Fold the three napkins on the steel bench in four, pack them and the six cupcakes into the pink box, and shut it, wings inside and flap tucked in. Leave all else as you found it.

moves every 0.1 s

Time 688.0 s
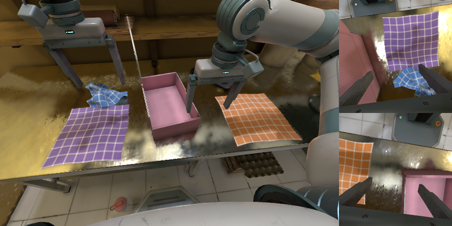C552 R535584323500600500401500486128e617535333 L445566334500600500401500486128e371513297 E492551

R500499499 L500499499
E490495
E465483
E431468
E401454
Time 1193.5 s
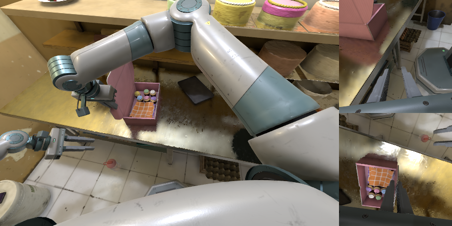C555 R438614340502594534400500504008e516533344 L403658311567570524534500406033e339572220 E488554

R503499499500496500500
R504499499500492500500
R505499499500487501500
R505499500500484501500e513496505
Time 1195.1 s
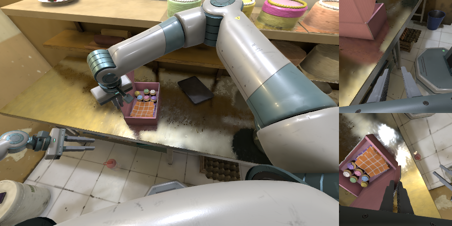C555 R443614342477594525427500432009e537533351 L403658311567570524534500406033e339572220 E488554

R504500503500482500500
R504500503500483500500
R503499502500486501500
R503499501500489501500
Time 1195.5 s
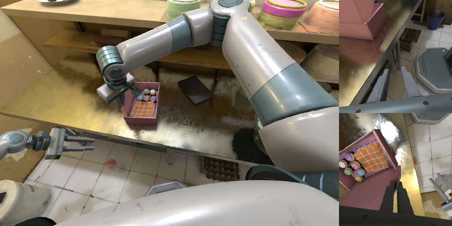C555 R444615343473594520442500419009e543533353 L403658311567570524534500406033e339572220 E488554

hold
R502499500500497500500
hold
hold
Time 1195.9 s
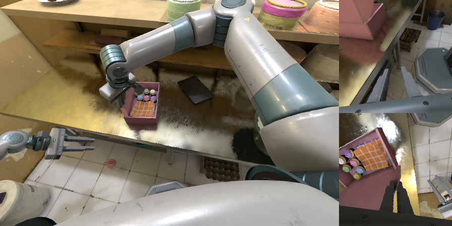C555 R444615343471594518446500416009e544534353 L403658311567570524534500406033e339572220 E488554

hold
hold
R502499500500495500500
R503499501500489500500
R504499502500484500500
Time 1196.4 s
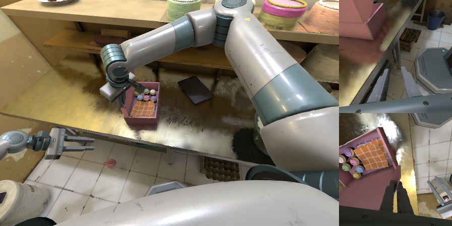C555 R444615343471594517450500413009e545534353 L403658311567570524534500406033e339572220 E488554

R505499503500481501500
R505499504500480501500
R504499505500479501500
R503499505500479500500
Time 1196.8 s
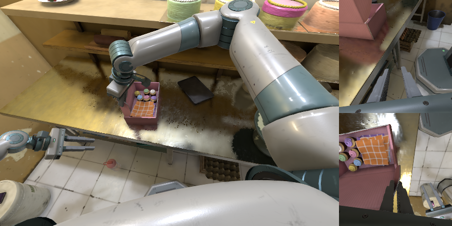C555 R445615345467594510471500404008e550536354 L403658311567570524534500406033e339572220 E488554

R502499505500479500500
R502499505500479500500e505505501
R502499505500479500500
R501499505500479500500
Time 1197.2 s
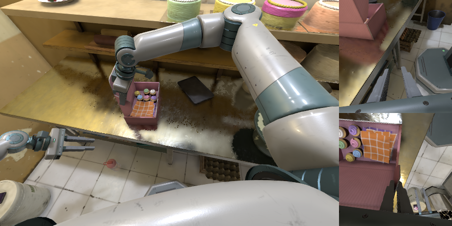C555 R446615347466594501495500400008e553538355 L403658311567570524534500406033e339572220 E488554

R501499505500479500500
R500499505500479500500
R500499505500478500500
R500499505501479500500
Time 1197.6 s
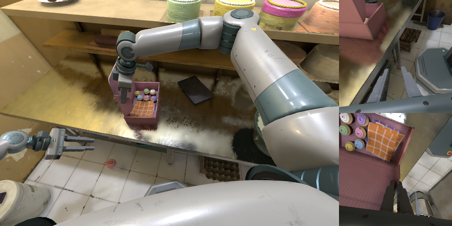C555 R446615349467594493520499402008e553542355 L403658311567570524534500406033e339572220 E488554

R500499505501480501500
R500499504501482501500
R500500503500484500500
R500500502500486500500
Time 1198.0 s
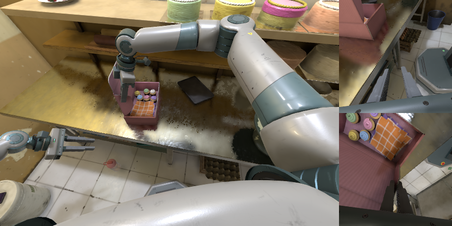C555 R445615350469594486541500409008e551545355 L403658311567570524534500406033e339572220 E488554

R499500502500489500500
hold
hold
hold
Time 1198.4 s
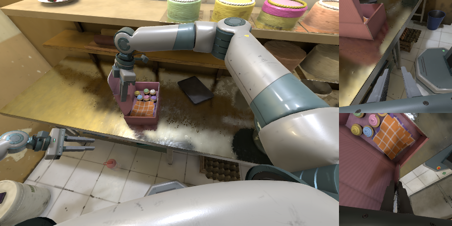C555 R445615351470594483550500413008e550546355 L403658311567570524534500406033e339572220 E488554

hold
R502500499500503500507e499498500
R503500498500506500514e501495500
R503499497500510500500
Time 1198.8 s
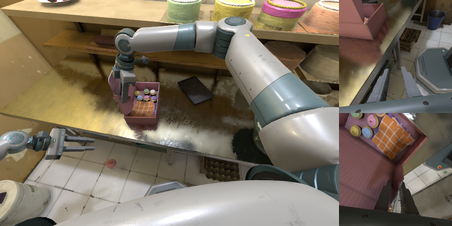C555 R445615351470594484546500411022e550546355 L403658311567570524534500406033e339572220 E488554

R504499496500512500506
R504498496500515500500
R504498495500516500506
R504498495500518500500
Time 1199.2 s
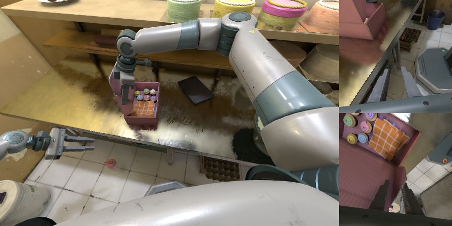C555 R446615349468594490530500405034e552543355 L403658311567570524534500406033e339572220 E488554

R504499494500518501506
R503499495500516501500
R503499496500513500500
R502499497500508500500
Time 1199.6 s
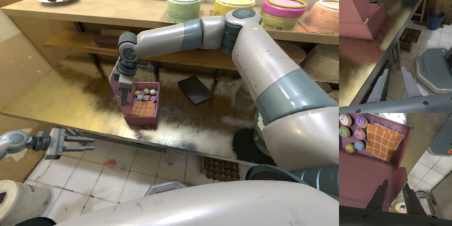C555 R446615348466594496512500401040e554541355 L403658311567570524534500406033e339572220 E488554

hold
hold
hold
R501499499500501500512
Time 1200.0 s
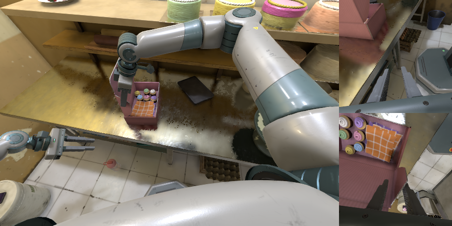C555 R446615348466594496510500401045e554540355 L403658311567570524534500406033e339572220 E488554

R500499498500502500524
R499499498500504500500
R498499497500505500512e494495499
R497499497500505500500
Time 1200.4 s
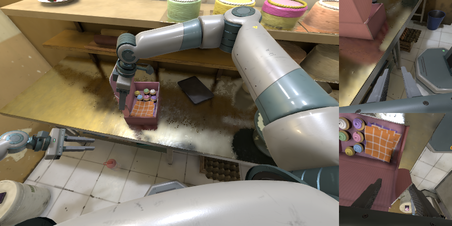C555 R446615348466594498505500400077e553540355 L403658311567570524534500406033e339572220 E488554

R497499497500505500512
R498498498500505500500
R499499498
hold
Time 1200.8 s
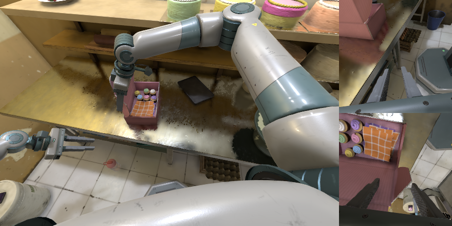C555 R445614347466594500500500400089e552538354 L403657311567570524534500406033e339572220 E488554

R501499499500501500500
hold
hold
R501499499
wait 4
R501499499
hold
hold
